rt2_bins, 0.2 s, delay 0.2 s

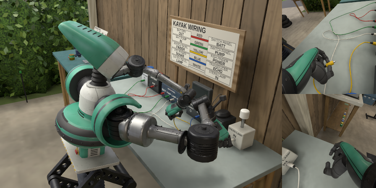R 516 -280 121, 38 19 -91, -1 -98 -20, 13, tips 17 27 106, 18 67 108, 6 43 74, -10 40 66, -21 39 59. L 524 97 57, 33 17 -93, 73 -67 14, 1, tips 19 -35 105, 19 -57 107, 7 -45 63, -10 -43 56, -22 -42 51. Base. Camera -255 -940 805, 43 80 -42, 88 -48 -1

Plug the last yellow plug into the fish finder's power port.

0 128 128 128 128 128 128 220 128 128 128 128 128 128 128 128 128 128 128 128 128 128 128 145 139 123 124 128 79 255 128 128 128 128 128 128 128 128 128 128 128 128 128 128 128 128 128 128
